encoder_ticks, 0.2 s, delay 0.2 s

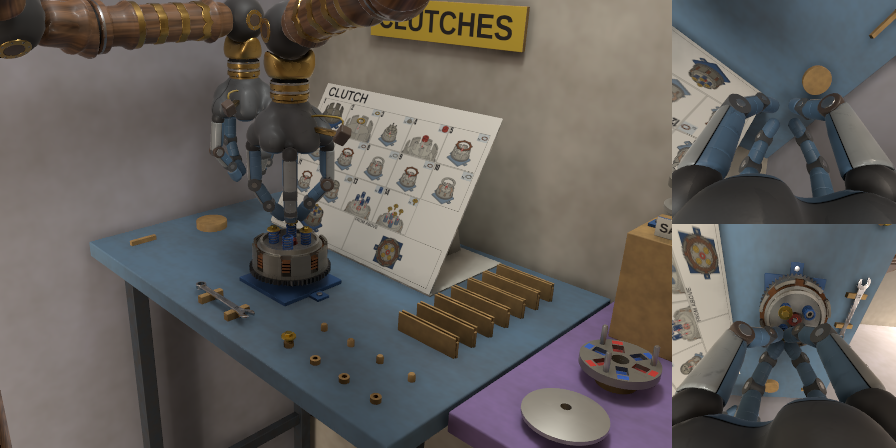R joints -33 70 -91 43 77 -75 -64, 537 403 935, -1 -1 -100, -79 62 0, 8, tips 0 -14 177, 12 0 176, 0 13 176, -12 0 176. L joints 78 55 -82 80 53 -90 -5, 614 642 933, 0 0 -100, -100 6 0, 26, tips 0 23 179, 23 0 179, 0 -23 179, -23 0 179. Torso joints 515. Base. Camera -71 -396 1307, 62 70 -36, 75 -66 1
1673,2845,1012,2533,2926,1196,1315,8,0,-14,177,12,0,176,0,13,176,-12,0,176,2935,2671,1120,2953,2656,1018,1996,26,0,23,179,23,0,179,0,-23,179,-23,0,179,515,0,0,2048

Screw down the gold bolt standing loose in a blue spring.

1676,2847,1006,2542,2924,1198,834,7,0,-15,177,12,0,177,0,13,177,-12,0,177,2935,2671,1120,2953,2656,1018,1996,27,0,22,179,23,0,179,0,-23,179,-23,0,179,515,0,0,2048
